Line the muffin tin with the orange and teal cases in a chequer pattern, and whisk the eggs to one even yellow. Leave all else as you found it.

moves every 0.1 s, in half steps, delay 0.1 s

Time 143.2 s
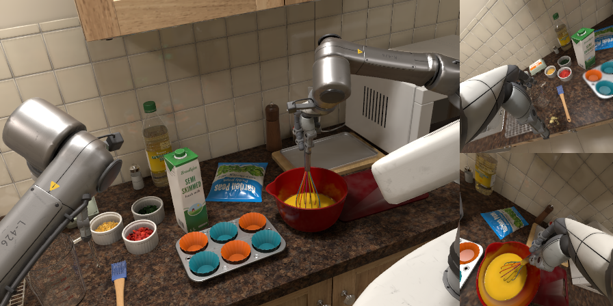C530 R534631479500600500480500598007t516538634i526559635m506564637r489544571e625594461 L423608394500600500551500414104t509510633i525388635m507387635r489387631e410600298

hold
hold
hold
hold
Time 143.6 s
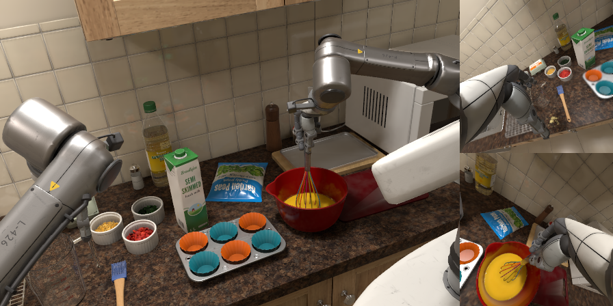C530 R534631479500600500480500598007t516538634i526559635m506564637r489544571e625594461 L423608394500600500551500414104t509510633i525388635m507387635r489387631e410600298

hold
hold
hold
hold
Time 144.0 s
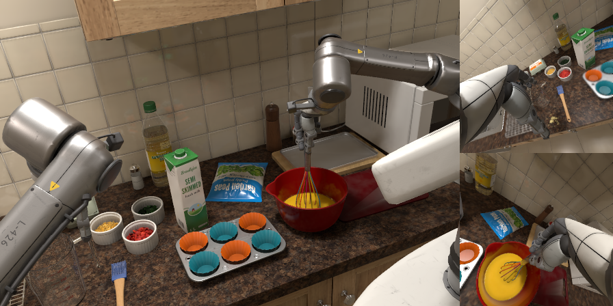C530 R534631479500600500480500598007t516538634i526559635m506564637r489544571e625594461 L423608394500600500551500414104t509510633i525388635m507387635r489387631e410600298

hold
hold
hold
hold
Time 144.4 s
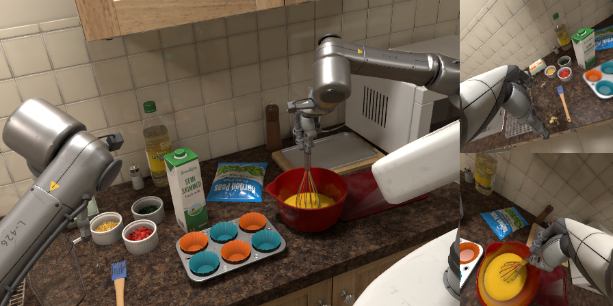C530 R534631479500600500480500598007t516538634i526559635m506564637r489544571e625594461 L423608394500600500551500414104t509510633i525388635m507387635r489387631e410600298

hold
hold
hold
hold
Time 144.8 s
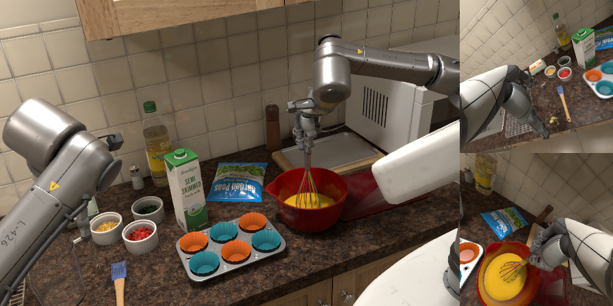C530 R534631479500600500480500598007t516538634i526559635m506564637r489544571e625594461 L423608394500600500551500414104t509510633i525388635m507387635r489387631e410600298

hold
hold
hold
hold
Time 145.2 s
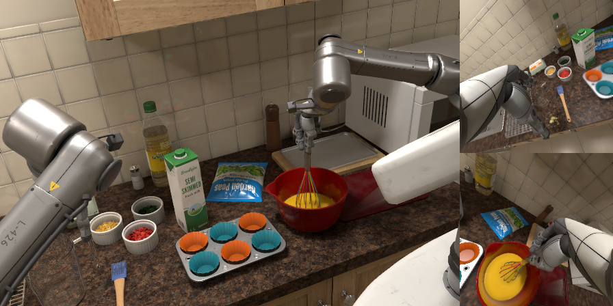C530 R534631479500600500480500598007t516538634i526559635m506564637r489544571e625594461 L423608394500600500551500414104t509510633i525388635m507387635r489387631e410600298

hold
hold
hold
hold
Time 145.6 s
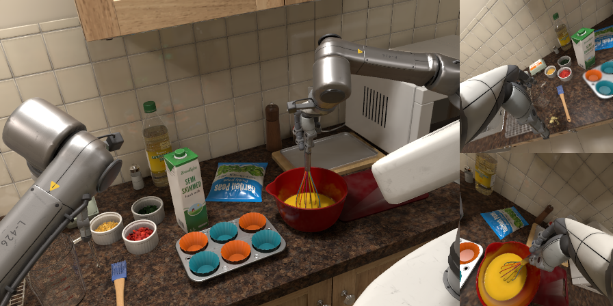C530 R534631479500600500480500598007t516538634i526559635m506564637r489544571e625594461 L423608394500600500551500414104t509510633i525388635m507387635r489387631e410600298

hold
hold
hold
hold
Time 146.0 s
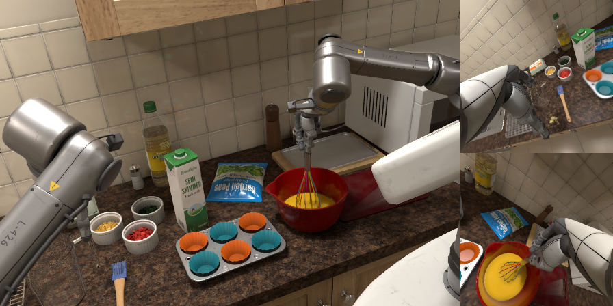C530 R534631479500600500480500598007t516538634i526559635m506564637r489544571e625594461 L423608394500600500551500414104t509510633i525388635m507387635r489387631e410600298

R523498487
R543498488500502500500
R546498534
R530498582
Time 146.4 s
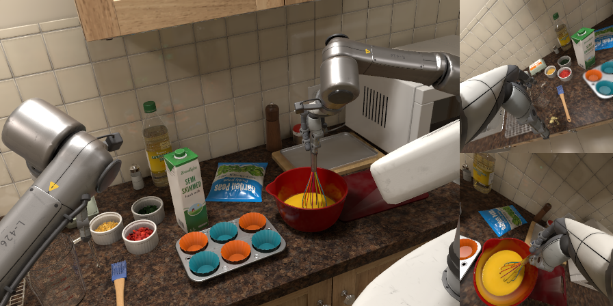C530 R540631480500600500481500598007t516538634i526559635m506564637r489544571e631594459 L423608394500600500551500414104t509510633i525388635m507387635r489387631e410600298

R467500552
R409500483
R402498413
R446496383
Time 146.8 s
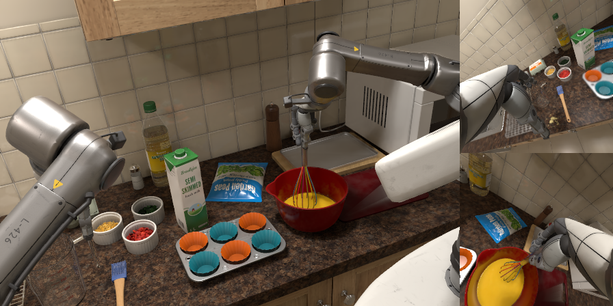C530 R530631483500600499481501598007t516538634i526559635m506564637r489544571e624595461 L424608395500600499551500414104t509510633i525388635m507387635r489387631e410600298

R536496422
R609496490
R621498562
R581500600
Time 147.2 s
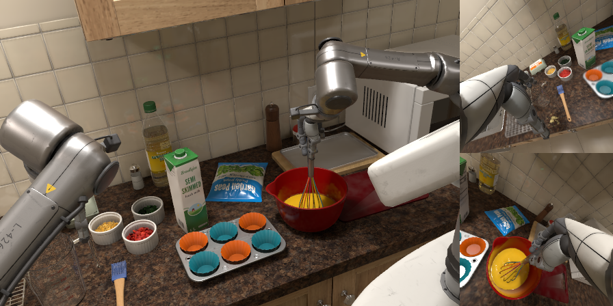C530 R538631472500600501481499598007t516538634i526559635m506564637r489544571e626593460 L423608394500600500551500414104t509510633i525388635m507387635r489387631e410600298

R484500579
R400500527
R370498459
R402496415
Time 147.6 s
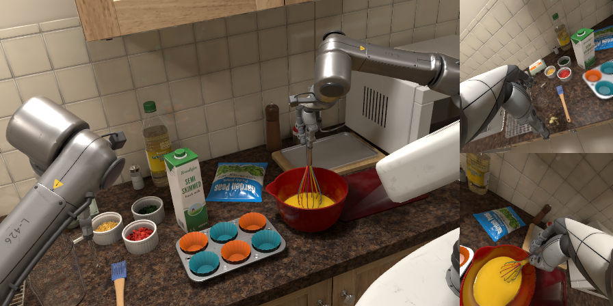C530 R529632483500600499481501598007t516538634i526559635m506564637r489544571e620595462 L423608395500600499551499414104t509510633i525388635m507387635r489387631e410600299

R502494416
R597496447
R638498507
R615500556
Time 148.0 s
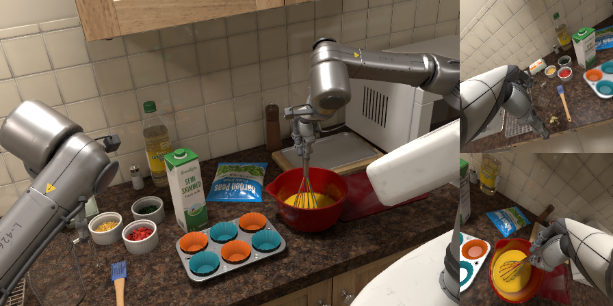C530 R536631471500600501481499598007t516538634i526559635m506564637r489544571e623593461 L423608394500600500551500414104t509510633i525388635m507387635r489387631e410600298

R518500579
R420500568
R367498519
R378498465
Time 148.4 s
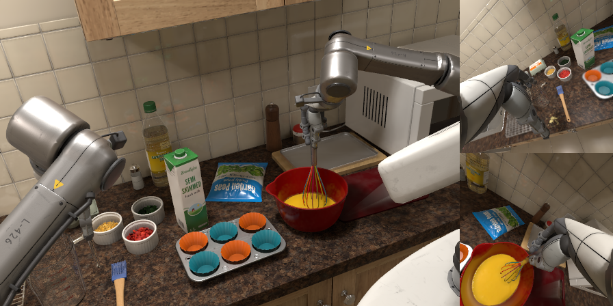C530 R535631486500600499481501598007t516538634i526559635m506564637r489544571e629595460 L424608394500600500551500414104t509510633i525388635m507387635r489387631e410600298

R468494422
R567494409
R629496449
R628498505
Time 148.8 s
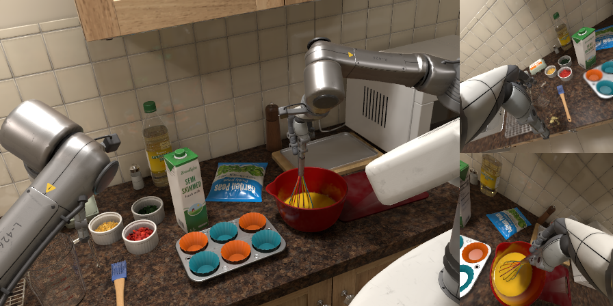C530 R533631471500600501481499598007t516538634i526559635m506564637r489544571e621593462 L423608394500600500551500414104t509510633i525388635m507387635r489387631e410600298

R549500565
R457500596
R390502572
R379500520
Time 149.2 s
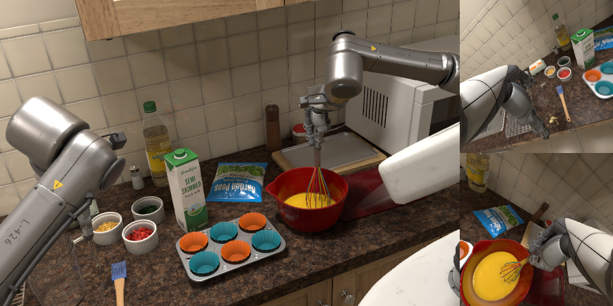C530 R538631485500600499481501598007t516538634i526559635m506564637r489544571e631595460 L424607394500600500551500414104t509510633i525388635m507387635r489387631e410600298

R443496443
R526494391
R593494401
R615498450
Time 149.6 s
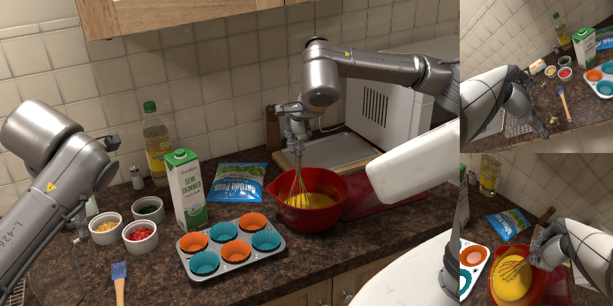C530 R533631471500600501481499598007t516538634i526559635m506564637r489544571e624593461 L423608394500600500551500414104t509510633i525388635m507387635r489387631e410600298

R570500540
R504500608
R438502615
R404502567
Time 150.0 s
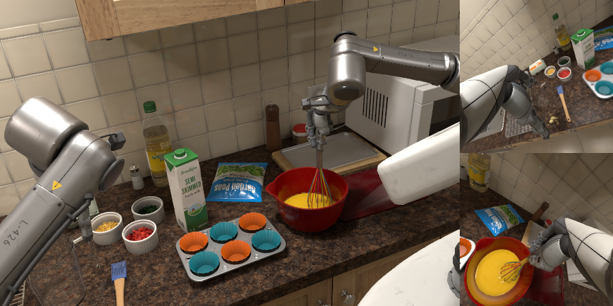C530 R540631483500600500481500598007t516538634i526559635m506564637r489544571e632594459 L424607394500600500551500414104t509510633i525388635m507387635r489387631e410600298

R425498470
R474494390
R541492372
R583494410
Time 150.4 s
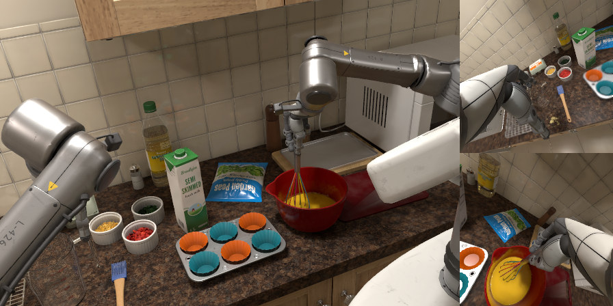C530 R530631472500600501481499598007t516538634i526559635m506564637r489544571e621594462 L423608394500600500551500414104t509510633i525388635m507387635r489387631e410600298

R582500508
R551502597
R495502630
R447500601
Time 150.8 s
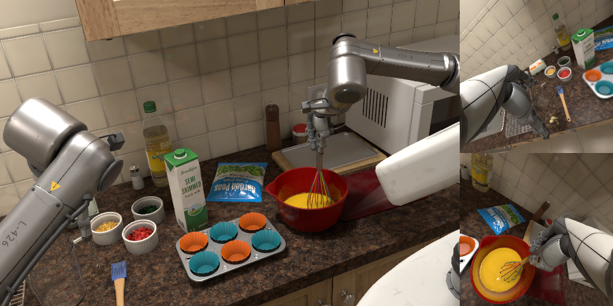C530 R541631480500600500481500598007t516538634i526559635m506564637r489544571e632594459 L424607394500600500551500414104t509510633i525388635m507387635r489387631e410600298

R424498506
R431496410
R479494367
R534494386
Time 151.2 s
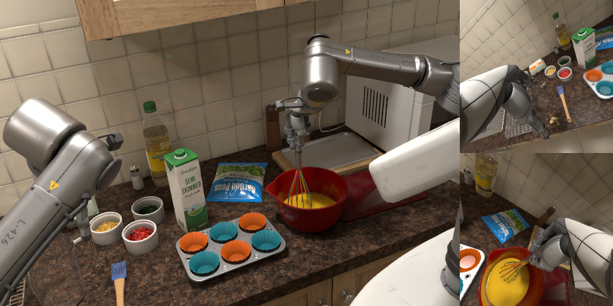C530 R527631478500600500481500598007t516538634i526559635m506564637r489544571e620595462 L423608394500600500551500414104t509510633i525388635m507387635r489387631e410600298

R577498476
R590500569
R556502621
R500500612
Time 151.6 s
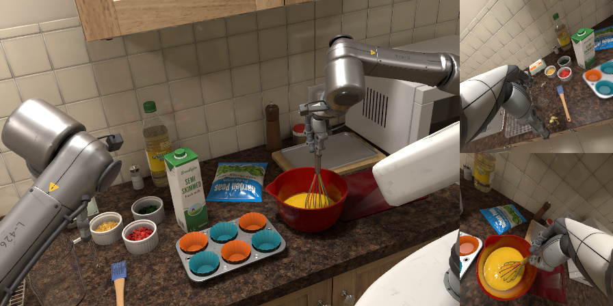C530 R541631478500600500481500598007t516538634i526559635m506564637r489544571e631594459 L424607394500600500551500414104t509510633i525388635m507387635r489387631e410600299

R444500531
R421496450
R458494430
R512494459
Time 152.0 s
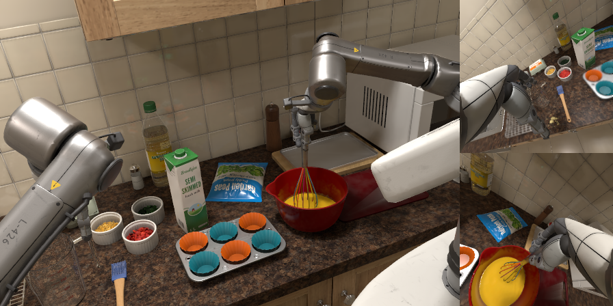C530 R531631481500600500480500598007t516538634i526559635m506564637r489544571e624595461 L423608394500600500551500414104t509510633i525388635m507387635r489387631e410600298

R533498488
hold
hold
hold
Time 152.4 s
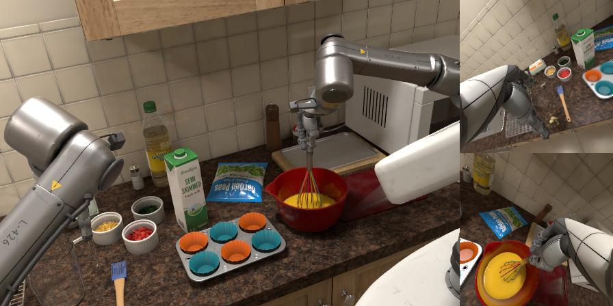C530 R535631478500600500481500598007t516538634i526559635m506564637r489544571e626595461 L424607394500600500551500414104t509510633i525388635m507387635r489387631e410600298

hold
hold
R506496496
R508496496
